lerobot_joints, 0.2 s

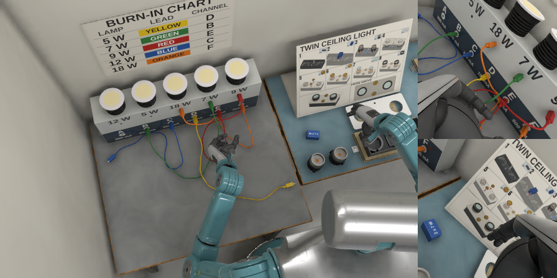R joints 24 33 -8 131 29 -105 27, 443 -271 154, -8 0 -100, 100 0 -8, 96, tips 15 -12 123, 21 106 124, 4 106 125. L joints 17 25 -24 124 7 -71 128, 531 149 145, 60 -70 -39, -51 -71 49, 17, tips 15 -24 124, 15 -70 126, 6 -43 74. Torso joints 281. Base. Camera 63 342 1445, 35 -9 -93, -27 -96 -1
{"right_j1.pos": 23.8, "right_j2.pos": 32.6, "right_j3.pos": -7.7, "right_j4.pos": 131.4, "right_j5.pos": 29.3, "right_j6.pos": -105.0, "right_j7.pos": 27.4, "right_grip.pos": 100, "right_thumb_x.pos": 15.0, "right_thumb_y.pos": -12.0, "right_thumb_z.pos": 123.1, "right_index_x.pos": 21.2, "right_index_y.pos": 105.6, "right_index_z.pos": 124.3, "right_middle_x.pos": 4.0, "right_middle_y.pos": 106.3, "right_middle_z.pos": 125.3, "left_j1.pos": 17.3, "left_j2.pos": 25.1, "left_j3.pos": -24.1, "left_j4.pos": 124.2, "left_j5.pos": 6.6, "left_j6.pos": -70.7, "left_j7.pos": 127.7, "left_grip.pos": 18, "left_thumb_x.pos": 15.0, "left_thumb_y.pos": -24.2, "left_thumb_z.pos": 124.2, "left_index_x.pos": 15.3, "left_index_y.pos": -69.8, "left_index_z.pos": 125.8, "left_middle_x.pos": 6.4, "left_middle_y.pos": -43.0, "left_middle_z.pos": 73.6, "t1.pos": 281.1, "forward.pos": 0.0, "left.pos": 0.0, "turn_left.pos": 0.0}

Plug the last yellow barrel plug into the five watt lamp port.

{"right_j1.pos": 23.9, "right_j2.pos": 32.6, "right_j3.pos": -7.8, "right_j4.pos": 131.5, "right_j5.pos": 29.3, "right_j6.pos": -105.1, "right_j7.pos": 27.4, "right_grip.pos": 100, "right_thumb_x.pos": 15.0, "right_thumb_y.pos": -12.0, "right_thumb_z.pos": 123.1, "right_index_x.pos": 21.2, "right_index_y.pos": 105.6, "right_index_z.pos": 124.3, "right_middle_x.pos": 4.0, "right_middle_y.pos": 106.3, "right_middle_z.pos": 125.3, "left_j1.pos": 13.9, "left_j2.pos": 28.5, "left_j3.pos": -27.4, "left_j4.pos": 125.5, "left_j5.pos": 6.2, "left_j6.pos": -63.4, "left_j7.pos": 123.7, "left_grip.pos": 18, "left_thumb_x.pos": 14.8, "left_thumb_y.pos": -24.1, "left_thumb_z.pos": 124.2, "left_index_x.pos": 15.2, "left_index_y.pos": -69.5, "left_index_z.pos": 125.8, "left_middle_x.pos": 6.4, "left_middle_y.pos": -43.2, "left_middle_z.pos": 74.1, "t1.pos": 280.7, "forward.pos": -0.1, "left.pos": 0.0, "turn_left.pos": 0.0}
